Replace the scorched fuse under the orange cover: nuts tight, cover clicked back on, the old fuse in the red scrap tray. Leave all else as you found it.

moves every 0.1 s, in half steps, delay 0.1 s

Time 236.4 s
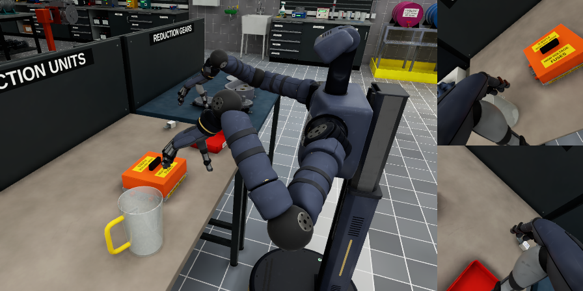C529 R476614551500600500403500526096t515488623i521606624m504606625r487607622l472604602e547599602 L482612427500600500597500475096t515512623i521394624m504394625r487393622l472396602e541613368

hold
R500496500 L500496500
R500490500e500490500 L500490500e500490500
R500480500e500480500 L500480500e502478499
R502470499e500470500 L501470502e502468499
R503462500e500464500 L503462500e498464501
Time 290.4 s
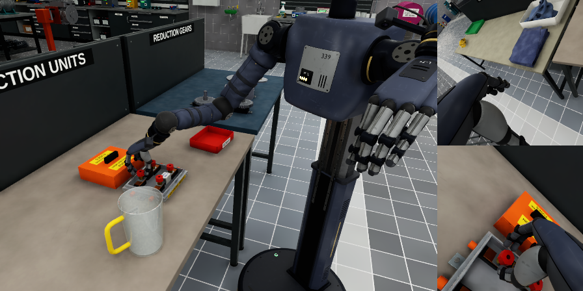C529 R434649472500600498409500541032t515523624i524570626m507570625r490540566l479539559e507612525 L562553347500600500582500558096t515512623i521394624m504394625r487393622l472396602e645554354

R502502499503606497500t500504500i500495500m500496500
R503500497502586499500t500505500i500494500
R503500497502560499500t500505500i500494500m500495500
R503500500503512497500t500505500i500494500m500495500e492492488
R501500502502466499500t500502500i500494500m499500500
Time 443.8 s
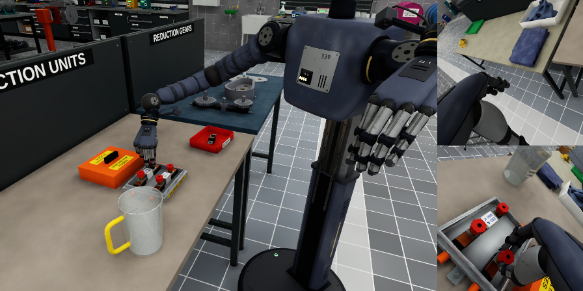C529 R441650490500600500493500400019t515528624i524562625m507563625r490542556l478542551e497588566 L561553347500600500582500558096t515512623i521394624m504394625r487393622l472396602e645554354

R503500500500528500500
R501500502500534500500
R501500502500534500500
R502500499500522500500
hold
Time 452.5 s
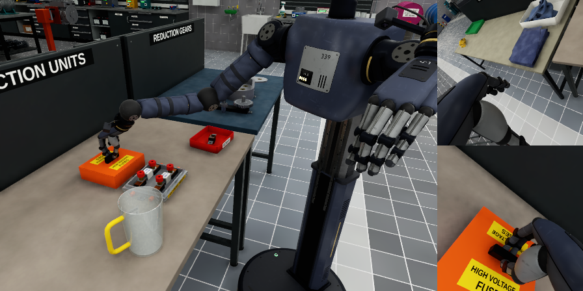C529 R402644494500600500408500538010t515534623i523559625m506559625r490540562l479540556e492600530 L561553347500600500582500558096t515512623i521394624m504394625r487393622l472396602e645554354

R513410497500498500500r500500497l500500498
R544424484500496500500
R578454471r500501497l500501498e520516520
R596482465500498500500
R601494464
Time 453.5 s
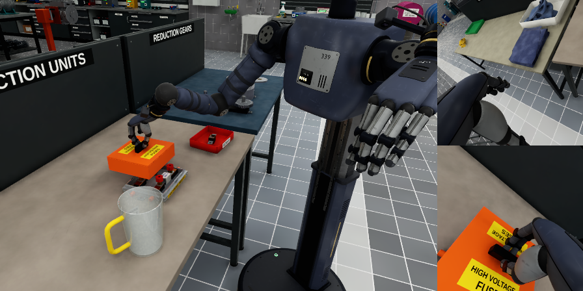C529 R437627481499600501406499535009t515534623i523558625m506558625r490541557l478541551e503609535 L561553347500600500582500558096t515512623i521394624m504394625r487393622l472396602e645554354

R532528488502498499500e517510504
R510520497e505502506
R500508500
hold
hold
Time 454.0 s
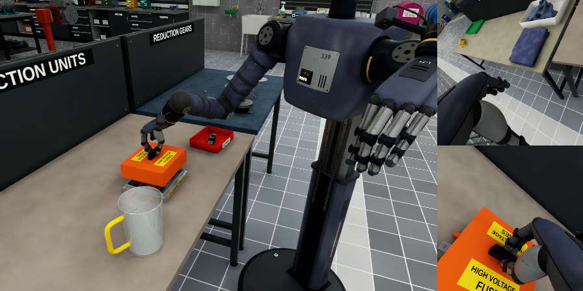C529 R446631478499600502406499534009t515534623i523558625m506558625r490543556l478541551e508612535 L561553347500600500582500558096t515512623i521394624m504394625r487393622l472396602e645554354

hold
hold
R502498499
hold
hold
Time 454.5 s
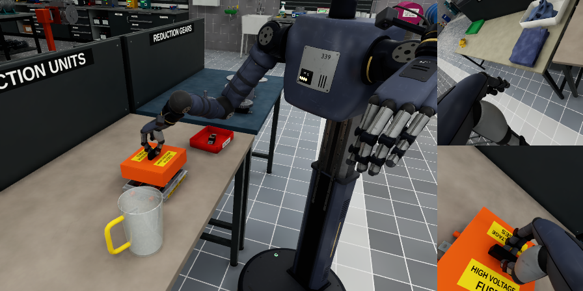C529 R446631478500600501406499534009t515534623i523558625m506558625r490543556l478541551e508612535 L561553347500600500582500558096t515512623i521394624m504394625r487393622l472396602e645554354

hold
R503512500501500504500
R502526499502498506500
R502532499503498503500
R500530500
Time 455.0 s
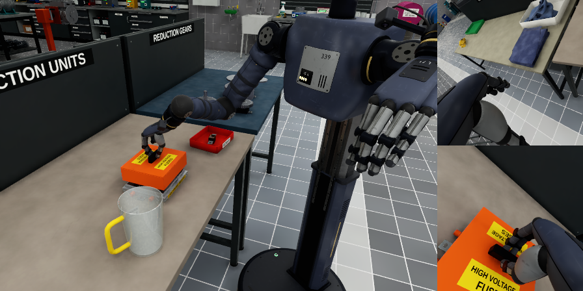C529 R446636477497600503406496533009t515534623i523558625m506558625r490543556l478541551e509613535 L562553347500600500582500558096t515512623i521394624m504394625r487393622l472396602e645554354

R500530500
R501524502
R501512502
R501504502
hold
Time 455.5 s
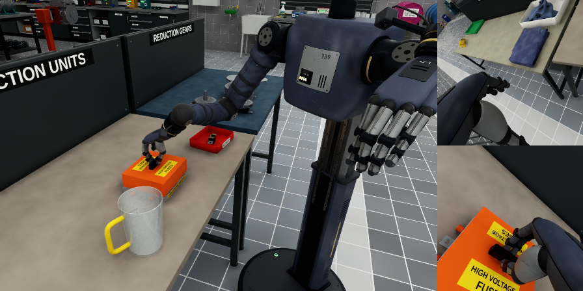C529 R447641478497600503406496533009t515534623i523558625m506558625r490543556l478541551e511614536 L561553347500600500582500558096t515512623i521394624m504394625r487393622l472396602e645554354

hold
R500508500t501524490i499488495m500487493
R500518500
R502524499
R502532499
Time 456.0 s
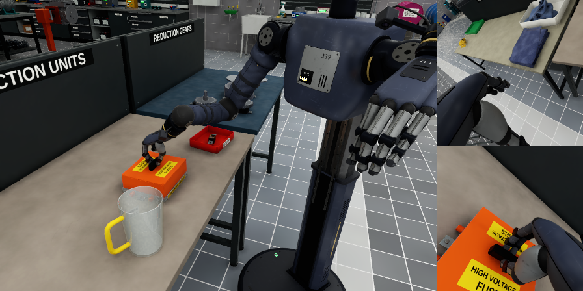C529 R446642478496600502406495533009t515534623i524558625m508558624r490543556l478541551e512614536 L562553347500600500582500558096t515512623i521394624m504394625r487393622l472396602e645554354

R502540499
R502546499t503524490m498489495
R502548499
R502544499
R500532500
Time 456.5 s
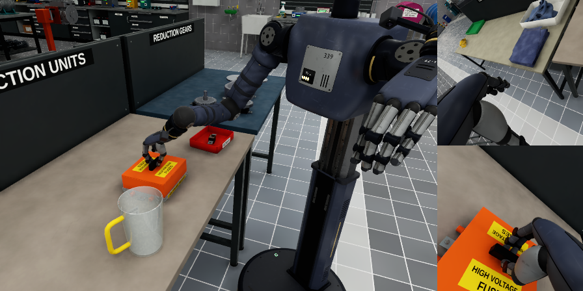C529 R446643478494600502406494533009t515535622i524558624m507558623r490543556l478541551e512614536 L563553348499600500582500558096t515512623i521394624m504394625r487393622l472396602e645553354

R500520500e498500504
R500508500e495498504
R502500499e496498501
R502498499
hold
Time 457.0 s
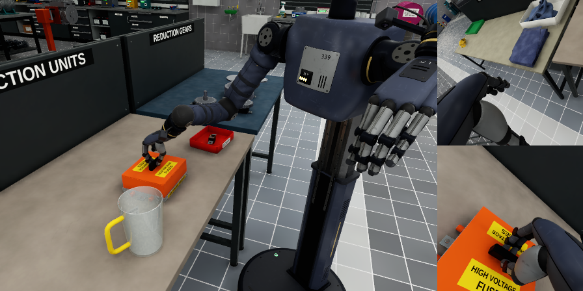C529 R446642478497600503406496533009t515534623i524559625m507559624r490543556l478541551e511614536 L561553347500600500582500558096t515512623i521394624m504394625r487393622l472396602e645554353

hold
Rt502518494i498490497m499491496
R502498499t501506498i499497499m500497499
Rt500499500i500501500m500501500
R502498499t500498500i500502500m500502500
R502488499t500497500i500503500m500503500
R500474500t500496500i500504500m500504500
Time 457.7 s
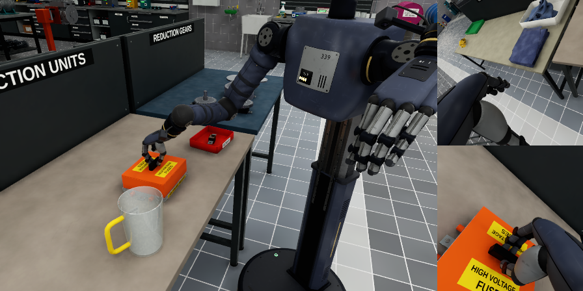C529 R447641477497600503406496533015t515532623i525562625m507562625r490543556l478541551e511614536 L561553347500600500582500558096t515512623i521394624m504394625r487393622l472396602e645554354

R498460501t500487501i500513500m500513500r500498504l500499502
R501448502t500480501i500520500m500520500r500499503l501498505
R508430503499500498500t500474501i499525500m500525500r500498507l500499504
R515420505497500497500t500472500i499526500m500526500r500500504
R522436507t500475499i499522500m500525500r500500504l500500502
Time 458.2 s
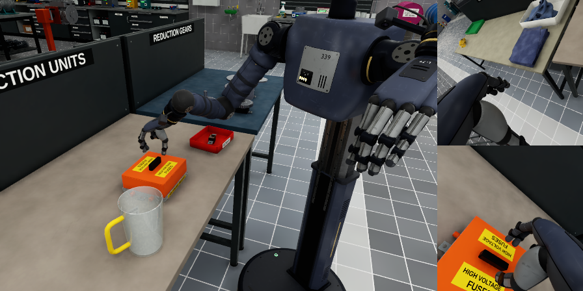C529 R448625478498600502406497533071t515504625i524590626m507590625r490541562l478540556e507611534 L561553347500600500582500558096t515512623i521394624m504394625r487393622l472396602e645554354

R529458507499500498500r500500502
R532468504i500507499r500500502e548534451
R533470508499500498500i500503499r500500502l500500502e585554409
R547468512r500500502e607552385
R560462515r500499501e606534381
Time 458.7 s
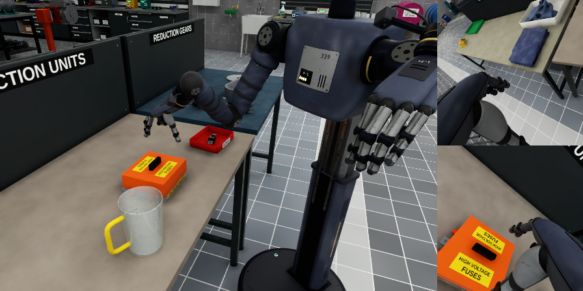C529 R457615480499600500405499533096t515488623i524604625m507606625r490541565l478540558e521619519 L561553347500600500582500558096t515512623i521394624m504394625r487393622l472396602e645554354

R555468516500500497500r500499501l501500501e584516405
R537478513e553504439
R518490509e527500469
Rl500499501
R498500501
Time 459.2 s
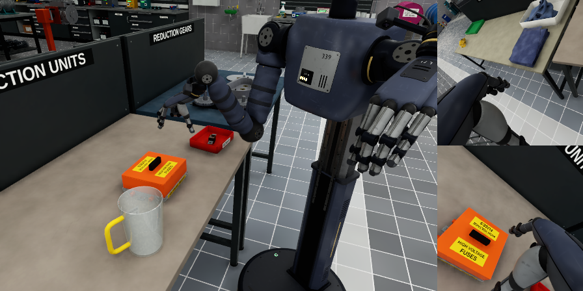C529 R466610483500600500405500533096t515488623i524603625m507606625r490540566l479540559e533621504 L562553347500600500582500558096t515512623i521394624m504394625r487393622l472396602e645554354

hold
hold
hold
hold
hold
hold
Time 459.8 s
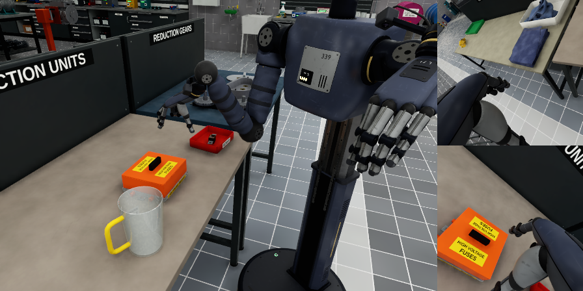C529 R466610483500600500405500533096t515488623i524603625m507606625r490540566l478539560e533621504 L562553347500600500582500558096t515512623i521394624m504394625r487393622l472396602e645554354

hold
hold
hold
hold
hold
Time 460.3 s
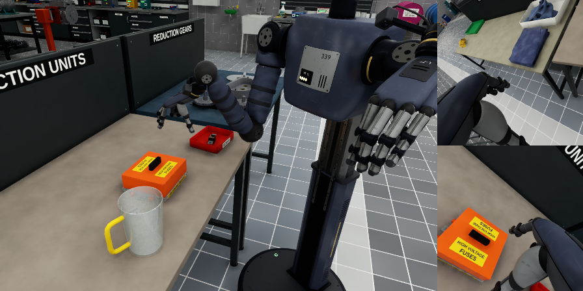C529 R466610483500600500405500533096t515488623i524603625m507606625r490540566l478539560e533621504 L562553347500600500582500558096t515512623i521394624m504394625r487393622l472396602e645554354

hold
hold
hold
hold
hold
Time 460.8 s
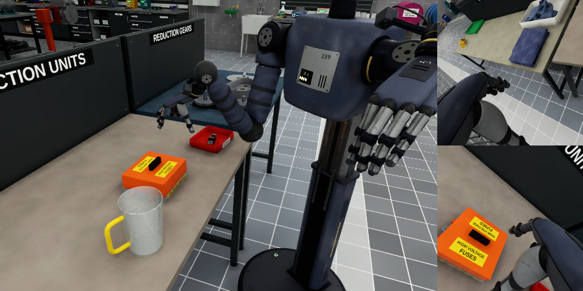C529 R466610483500600500405500533096t515488623i524603625m507606625r490540566l478539560e533621504 L561553347500600500582500558096t515512623i521394624m504394625r487393622l472396602e645554354

done
